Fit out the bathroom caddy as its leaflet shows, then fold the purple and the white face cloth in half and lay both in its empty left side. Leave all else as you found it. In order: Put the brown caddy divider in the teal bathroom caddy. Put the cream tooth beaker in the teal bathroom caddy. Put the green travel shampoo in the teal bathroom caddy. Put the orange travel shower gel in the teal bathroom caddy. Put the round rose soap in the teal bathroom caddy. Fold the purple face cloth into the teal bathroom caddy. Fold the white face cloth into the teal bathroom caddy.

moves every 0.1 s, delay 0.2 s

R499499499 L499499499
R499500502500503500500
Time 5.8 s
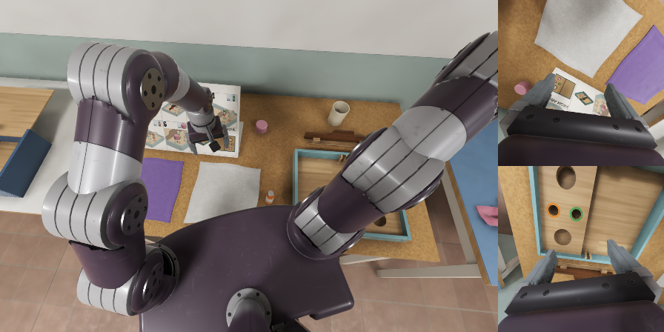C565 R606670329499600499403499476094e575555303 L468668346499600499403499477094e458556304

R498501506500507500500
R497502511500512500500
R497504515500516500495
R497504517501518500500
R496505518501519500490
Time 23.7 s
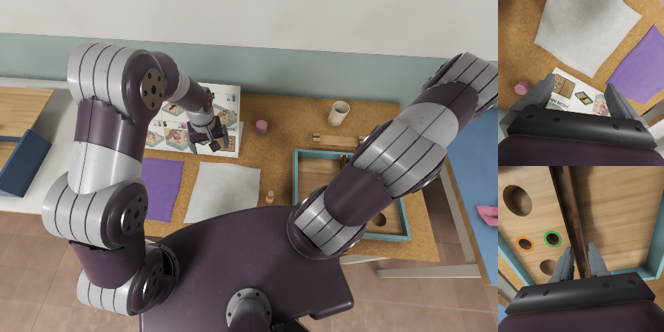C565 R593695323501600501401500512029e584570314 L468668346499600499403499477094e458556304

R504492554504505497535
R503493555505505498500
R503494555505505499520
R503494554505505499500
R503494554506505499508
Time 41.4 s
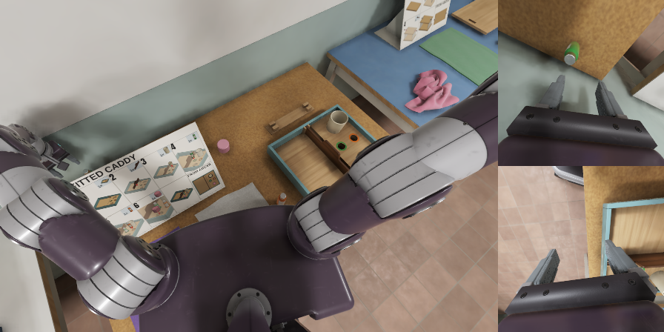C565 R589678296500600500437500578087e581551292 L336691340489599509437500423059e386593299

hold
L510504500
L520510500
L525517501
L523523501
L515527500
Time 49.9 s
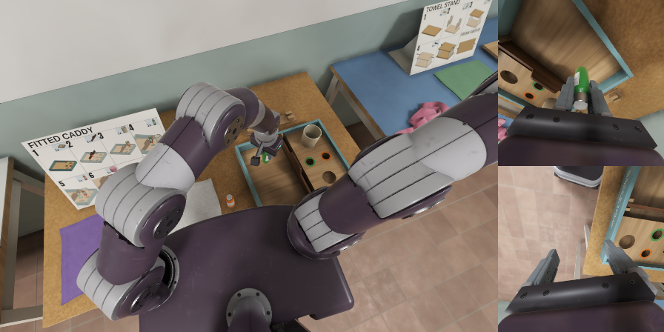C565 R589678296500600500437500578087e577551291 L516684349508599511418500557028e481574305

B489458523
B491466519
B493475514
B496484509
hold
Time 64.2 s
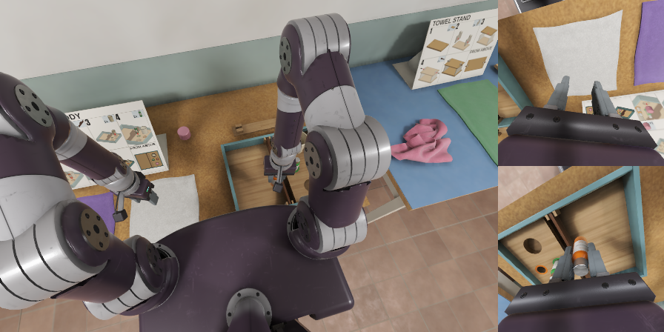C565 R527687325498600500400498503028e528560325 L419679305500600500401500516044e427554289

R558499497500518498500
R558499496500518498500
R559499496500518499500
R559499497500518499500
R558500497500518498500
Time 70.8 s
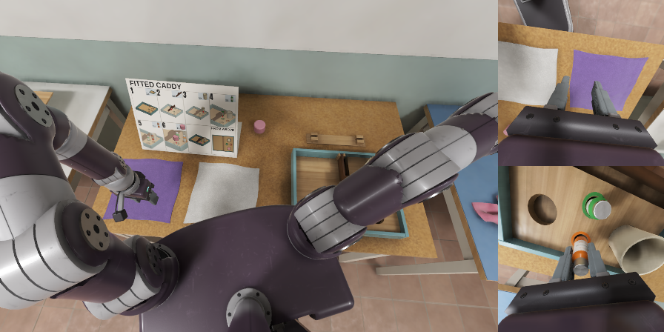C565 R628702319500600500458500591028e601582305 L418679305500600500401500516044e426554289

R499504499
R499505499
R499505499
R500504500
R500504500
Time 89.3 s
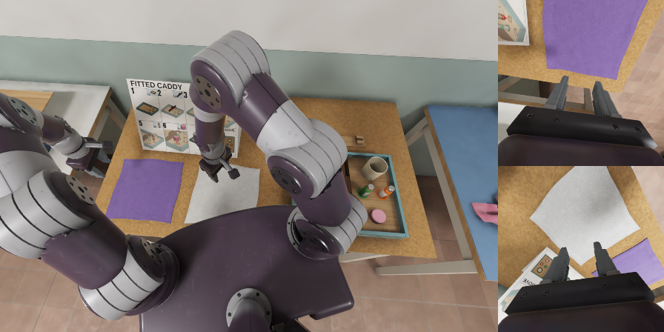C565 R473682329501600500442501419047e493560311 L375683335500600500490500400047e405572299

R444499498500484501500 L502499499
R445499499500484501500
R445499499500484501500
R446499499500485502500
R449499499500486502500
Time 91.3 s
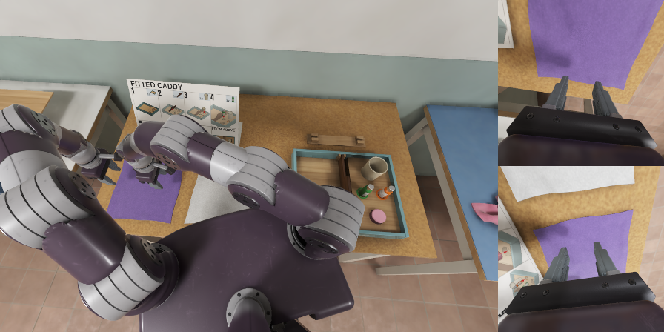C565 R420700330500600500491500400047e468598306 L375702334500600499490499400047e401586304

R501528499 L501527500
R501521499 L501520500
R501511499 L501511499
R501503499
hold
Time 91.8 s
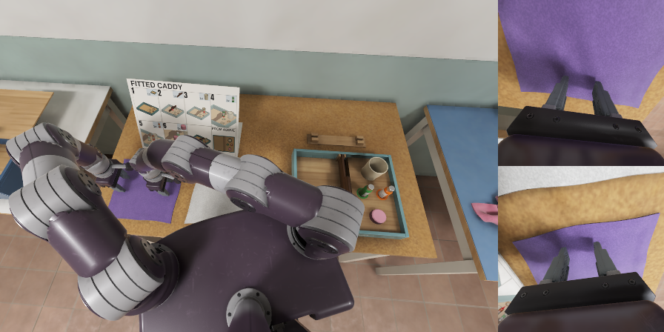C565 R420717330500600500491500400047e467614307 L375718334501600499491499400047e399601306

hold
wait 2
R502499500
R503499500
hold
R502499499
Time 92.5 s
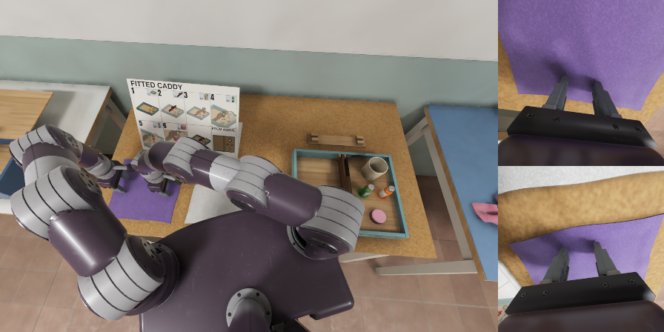C565 R420719330500600500491500400047e467615307 L375720334500600500491500400047e399602307

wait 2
L501500500
R501500499 L501501500
R501502499 L501501499
R502502499 L501501499
R502502499 L501502499
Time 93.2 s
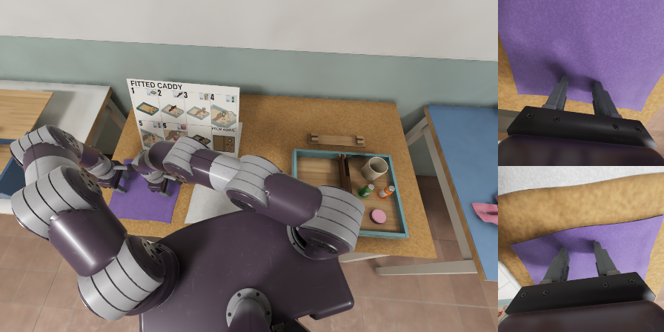C565 R420719330500600500491500400047e467615307 L375721334500600500491500400047e399603307

R501502500 L501502499
R501503500
hold
hold
L501502499
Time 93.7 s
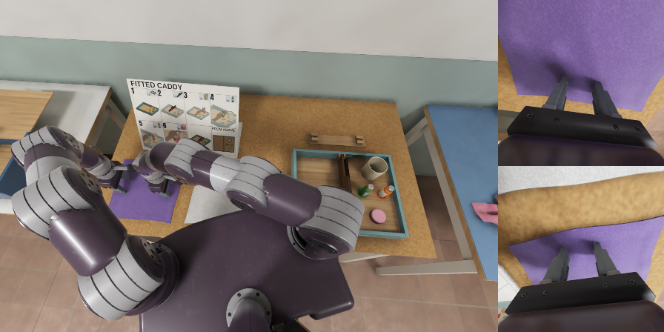C565 R420721330500600500490500400047e467617307 L375721334500600500491500400047e398603307

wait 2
R502501499
hold
R502502500500500500490 L501502499500500500490
R502502499500500500490 L502502499
R502501499500500500490 L502502499500500500490
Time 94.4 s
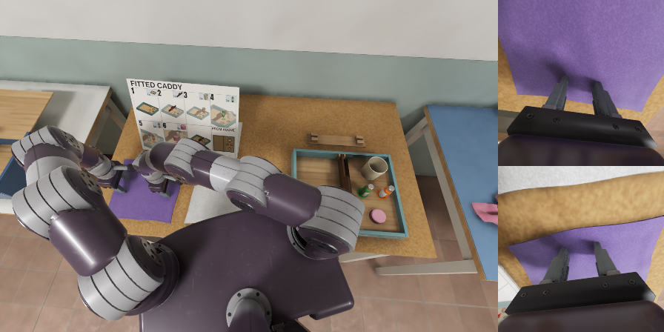C565 R420720330499600500490500400047e467617307 L375721335500600500491500400044e398603307

R502502499500500500490 L501502499500500500490
R502502500500500500490 L501502499500500500490
R502501500500500499490 L501502499500500500490
R502502499500500499490 L502502499500500500491
R502502499500499500490 L502502499500500500491
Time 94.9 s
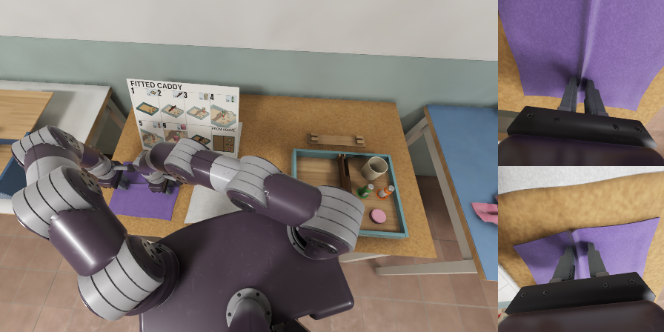C565 R420720330499600500490500400019e467616307 L375721335500600500491500400019e398603307

R502502499500500500491 L502502498500500500495
R503502499500500500495 L502502498500500500495
R503502499500500500495 L502503498
R503502499
L502502498
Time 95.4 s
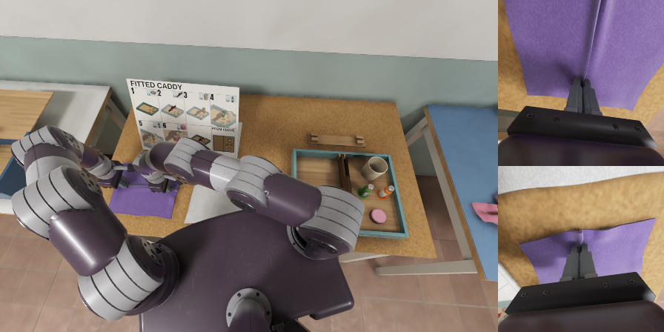C565 R420720330499600500491500400006e467616307 L375721335500600500491500400006e398603307

L502502498500500499490
R503502499500500499490
hold
R502503499
hold
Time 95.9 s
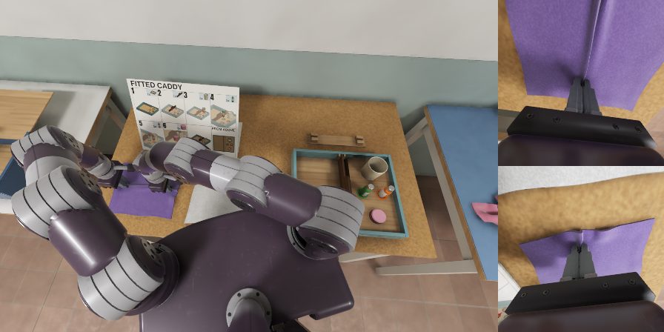C565 R420720330499600500491500400005e467616307 L375721335500600500491500400005e398603307

hold
R502491499 L502491498
R502477499 L502477498
R502461499 L501461499
R502451499 L502450499
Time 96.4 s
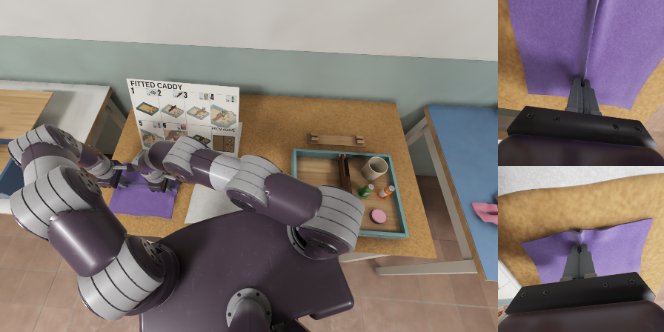C565 R421718330500600500491500400005e467615307 L376718334501600500491500400005e399602306

R504445499500501500500 L505445500500502501500
R508446498500503499500 L509446502499503500500
R515450498499507499500 L517450508499507500500
R524456499499510499500 L526456514499511500500
R533465500499512499500 L537465518499513500500
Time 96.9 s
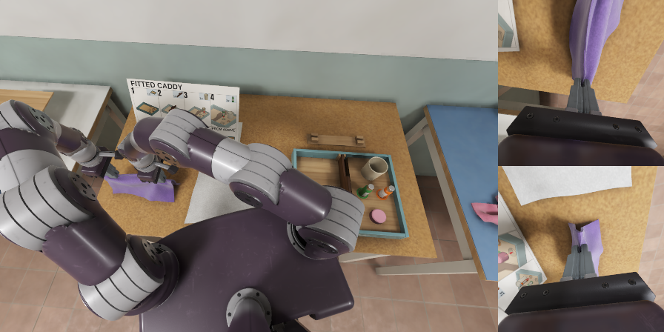C565 R422693330499600501488501401005e469591306 L378693335500600501488501401005e403581303

R540474502500513499500 L544473520500513499500
R543482502500513499500 L548481521500513499500
R544486503499513499500 L550486520500513499500
R544489504499513499500 L551488520500513499500
R544490504500513499500 L551489521500513499500
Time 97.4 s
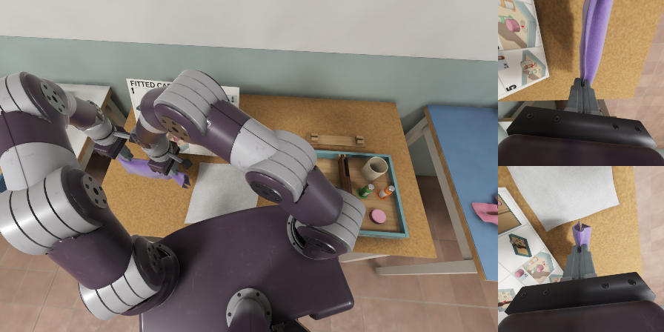C565 R440678330499600500467500405004e479570306 L398679345500600500467500406004e417568304

R543492504500512499500 L551491521500512500500
R543494504500512499500 L552493520501512500500
R542496504500512499500 L553495520501513499500
R542497504500512500500 L553496520500513499500
R541498505500512500500 L553498519500512499500
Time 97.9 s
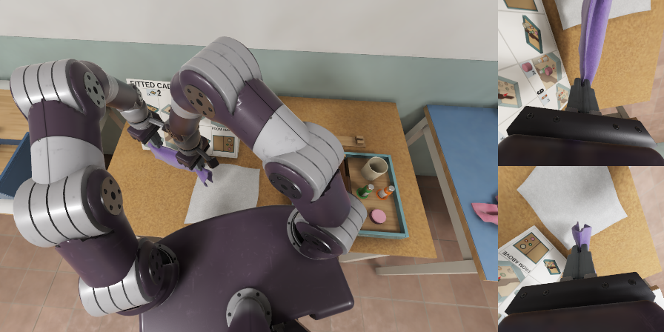C565 R462674332500600500447500415004e491559308 L423675355499600500448500415004e432565309

R540499505500512499500 L553499519501512499500
R539499505500512499500 L552499518501512499500
R537500505500511499500 L548499516500512500500
R529500504500508499500 L538499512500509500500
R520500502500506499500 L528499508500506499500
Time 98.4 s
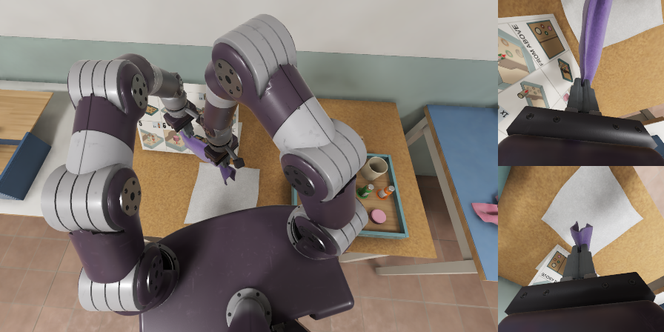C565 R480674334499600500432499426004e502554311 L447674364500600500433500426004e447568313

R509499501 L515499504501504499500
hold
R500499499500501500500 L500499499
hold
hold
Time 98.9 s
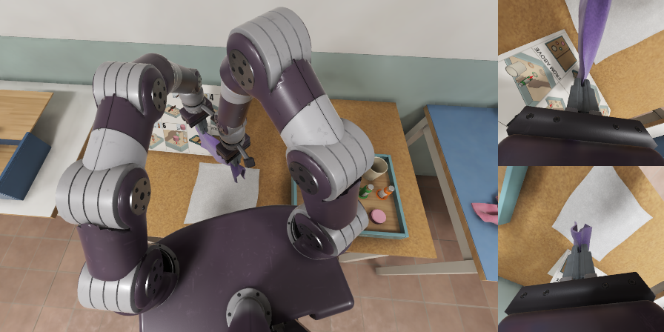C565 R489674335500600500426500433004e506552313 L459674368500600500426500433004e453571315

hold
hold
R499500499
L499499498
hold
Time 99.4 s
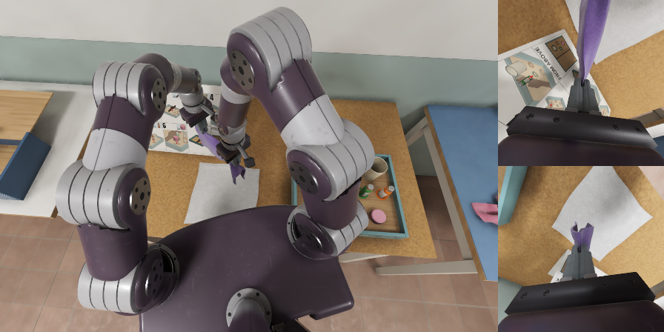C565 R489674335500600500426500433004e507552313 L459674368500600500426500433004e453571315

hold
hold
hold
hold
B499499494
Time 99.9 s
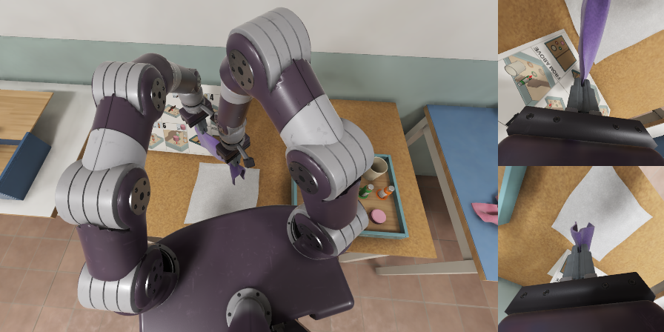C565 R489674335500600500426500433004e506553313 L459674368500600500426500433004e453571315

B498497484
L501499499 B497495473
B496494462
B495492452
R501499499 B494491442
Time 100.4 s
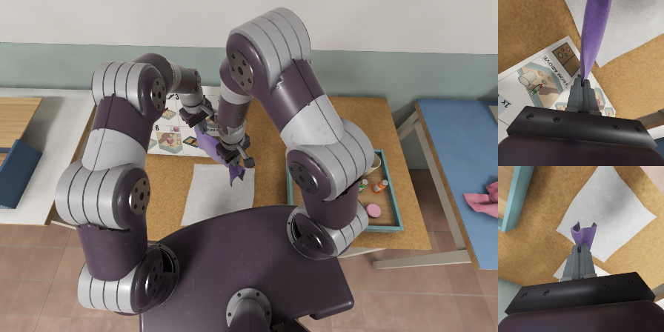C565 R489674335500600500426500433004e507553313 L459674368500600500426500433004e454571315

B492489434
B491488428
B491488423
B491488419
B490487417
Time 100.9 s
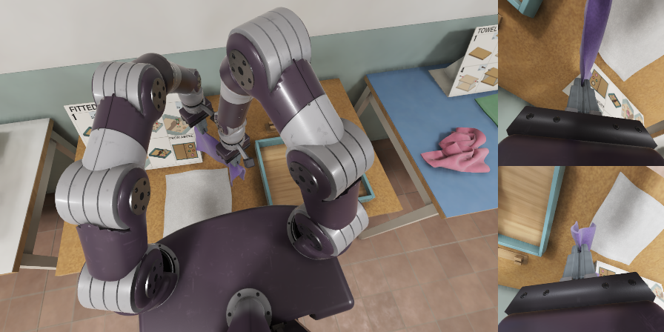C565 R489674335500600500426500433004e504553313 L459674368500600500426500433004e451571314

B490486418
B491487421
B491488424
B492489429
B493489435
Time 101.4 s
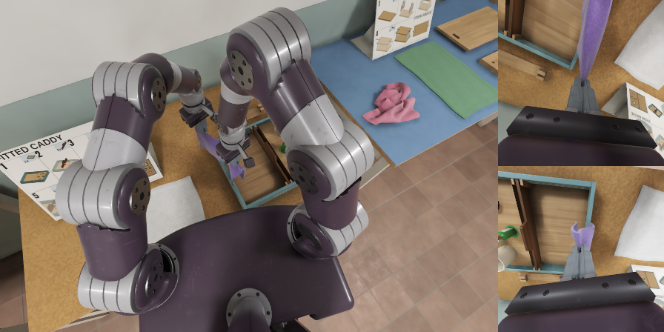C565 R489674335500600500426499433004e503553313 L459674368500600500426500433004e450571314

B494491445
B494492453
B496494464
B497496474
B498498486
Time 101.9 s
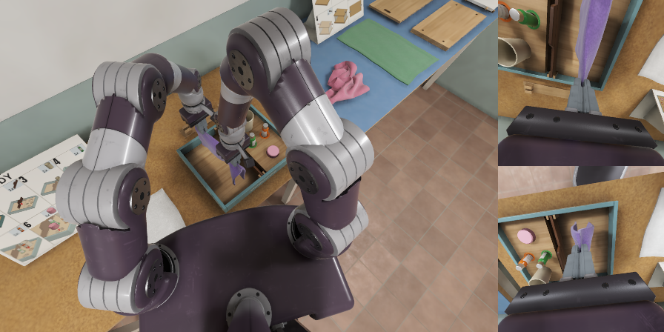C565 R489674335500600500426499433004e506553313 L459674368500600500426500433004e453571315

hold
hold
hold
hold
hold
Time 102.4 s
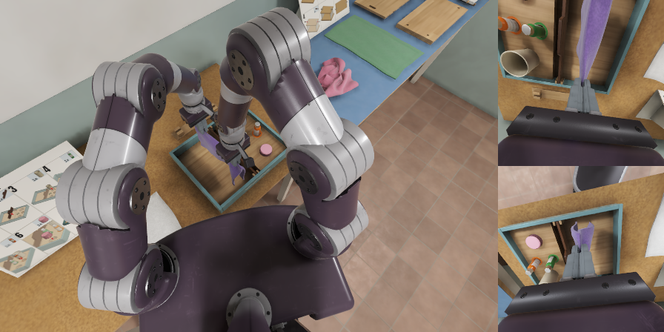C565 R489674335500600500426500433004e506553313 L459674368500600500426500433004e453571315

hold
hold
hold
hold
hold
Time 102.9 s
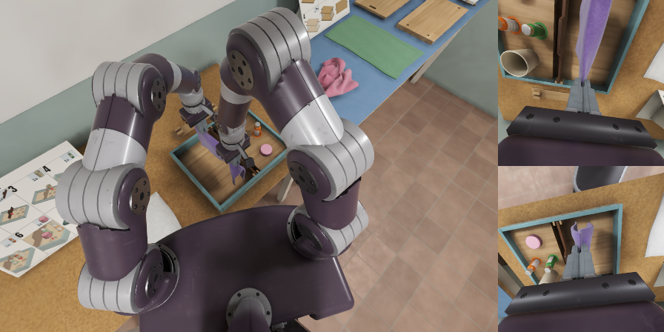C565 R489674335500600500426500433004e506553313 L459674368500600500426500433004e453571315

hold
hold
hold
hold
hold
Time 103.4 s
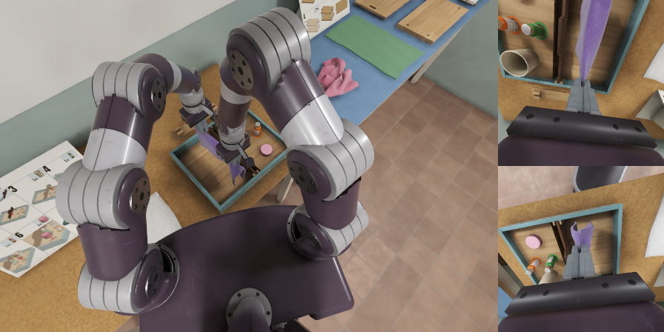C565 R489674335500600500426500433004e506553313 L459674368500600500426500433004e453571315

hold
hold
hold
hold
R503507506 L503507506
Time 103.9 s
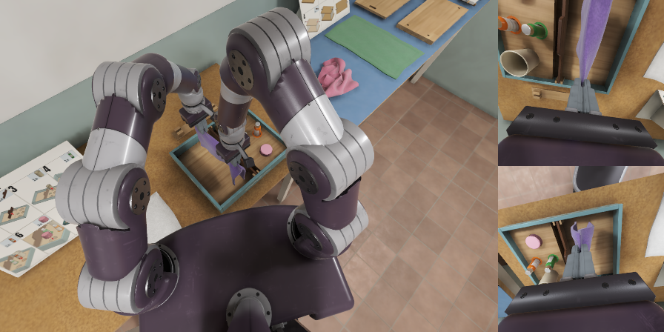C565 R489674335500600500426500433004e506553313 L459674368500600500426500433004e453571315

R505515513 L505516514
R506521518 L507522519
R507523519 L507523520
R505525517 L506525517
R502525512 L502525512
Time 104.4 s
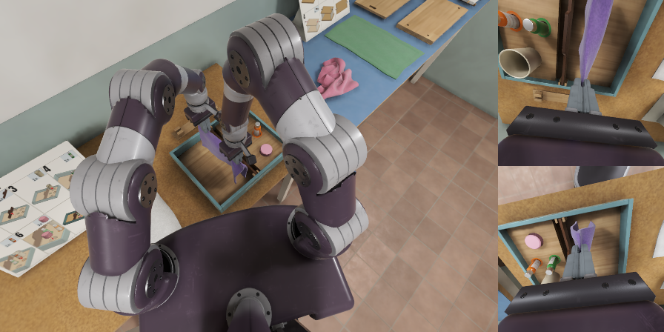C565 R491681341500600499426499433004e506558318 L461681374500600499426499433004e454578319

R494524500 L494524501
R487522489 L487522491
R482521483 L483521484
R481521482 L481521482
R482521482 L482521483
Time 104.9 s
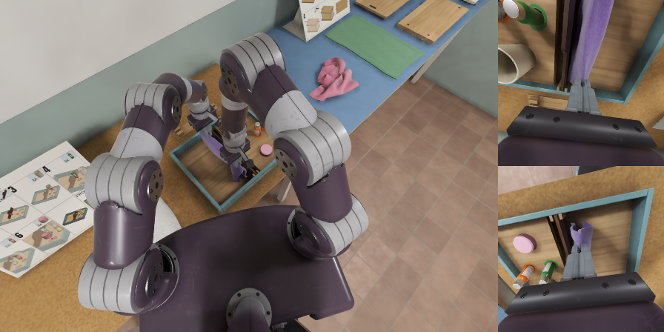C565 R489693343500600499426500433004e501569325 L459693376500600500426500433004e454590323

R482521482 L483521484
R482521483 L483521483
R483521482 L482520483
R482521482 L483521482
R482521482 L483521483
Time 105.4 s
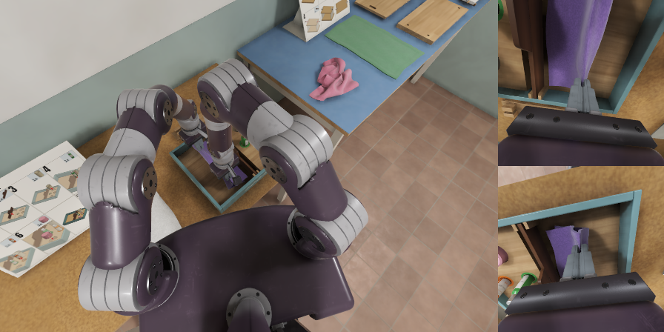C565 R479705334500600500426500433004e491579323 L449706367500600500426500433004e449593323

R485518484 L485518485
R488515487 L487515487
R493508492 L493508492500500501500
R498502496500500501528 L498502497500499501528
hold
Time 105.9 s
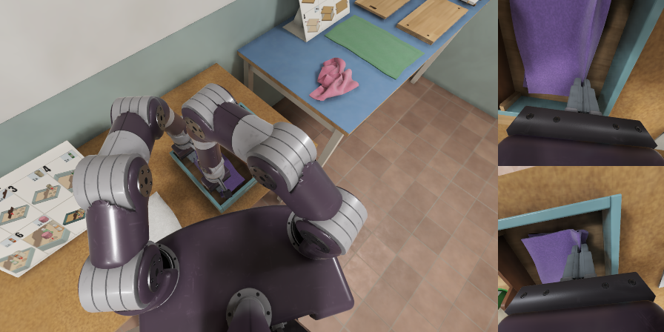C565 R472715328500600500426500433004e483589318 L442715360501600500426501433004e443598323

R501500499500500500500
hold
hold
hold
R500487499 L501487499
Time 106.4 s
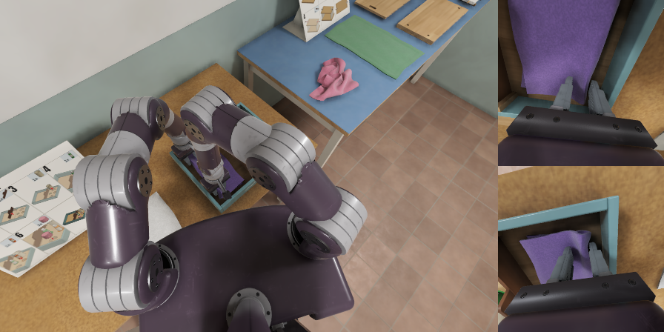C565 R471716327500600500426500433032e482590318 L441716360500600500426500433032e443598323

R500474499 L501474499
R500460499 L500461498
R500453498500499500500 L499453496
R499454496500494500500 L492454489500494500500
R498462494500488499503 L484461481499488500503
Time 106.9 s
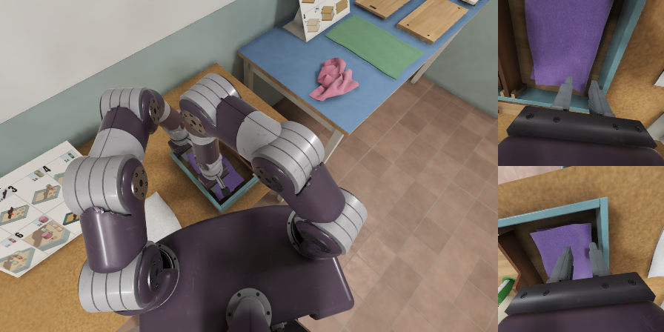C565 R471703327500600500426500433032e484581316 L441704359500600501426500433032e443590321

R494470492500484499500 L477470473499484499500
R490477490500482499500 L473478467499482499500
R487484488500481499500 L471484463499481500500
R485488486500481500500 L470488461499481501500
R484491485500482500500 L470491460499481501500
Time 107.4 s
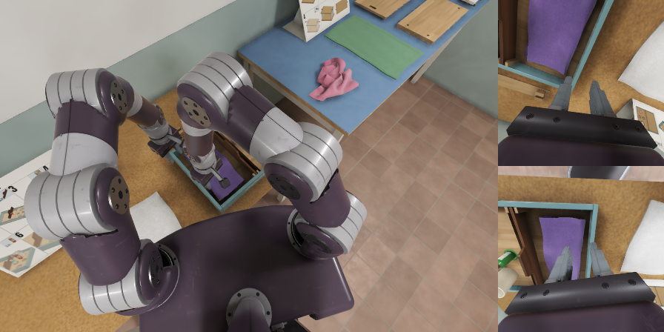C565 R468687323500600500445500417035e488565309 L431688348501600501444501417035e437572312

R483492486500482500503 L471493459499481500503
R482493486500481500500 L472494457499481500500
R481494487500482500500 L473494458499481501500
R480495487499482500500 L474495458499481501500
R480496487499482500503 L475495458499482500503
